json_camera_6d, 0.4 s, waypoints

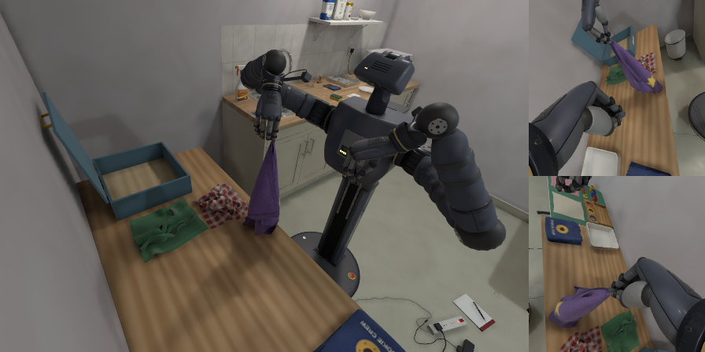R 23 -125 796, -9 78 62, -4 62 -79, 0, tips 14 48 123, 22 50 126, 5 47 125, -13 47 122, -28 49 109. L 247 -3 672, -9 78 62, 91 32 -28, 0, tips 12 -45 122, 22 -50 126, 3 -51 126, -12 -51 121, -28 -53 109. Base. Camera 1690, 9 -78 -62
{"right": {"position": [0.023, -0.125, 0.796], "rotation": [0.995, 0.095, 0.021, -0.042, 0.618, -0.785], "gripper": 0.000, "thumb": [0.014, 0.048, 0.123], "index": [0.022, 0.050, 0.126], "middle": [0.005, 0.047, 0.125], "ring": [-0.013, 0.047, 0.122], "little": [-0.028, 0.049, 0.109]}, "left": {"position": [0.247, -0.003, 0.672], "rotation": [0.415, -0.536, 0.735, 0.905, 0.321, -0.277], "gripper": 0.000, "thumb": [0.012, -0.045, 0.122], "index": [0.022, -0.050, 0.126], "middle": [0.003, -0.051, 0.126], "ring": [-0.012, -0.051, 0.121], "little": [-0.028, -0.053, 0.109]}, "base": [0.000, 0.000, 0.000]}

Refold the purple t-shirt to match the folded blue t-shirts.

{"right": {"position": [0.004, -0.116, 0.781], "rotation": [0.995, 0.098, 0.021, -0.044, 0.616, -0.786], "gripper": 0.000, "thumb": [0.021, 0.085, 0.098], "index": [0.018, 0.025, 0.112], "middle": [0.005, 0.035, 0.118], "ring": [-0.013, 0.048, 0.122], "little": [-0.028, 0.050, 0.109]}, "left": {"position": [0.247, -0.002, 0.672], "rotation": [0.415, -0.537, 0.734, 0.905, 0.321, -0.277], "gripper": 0.000, "thumb": [0.012, -0.045, 0.122], "index": [0.021, -0.048, 0.125], "middle": [0.003, -0.050, 0.126], "ring": [-0.012, -0.051, 0.121], "little": [-0.027, -0.053, 0.109]}, "base": [-0.026, 0.000, 0.000]}
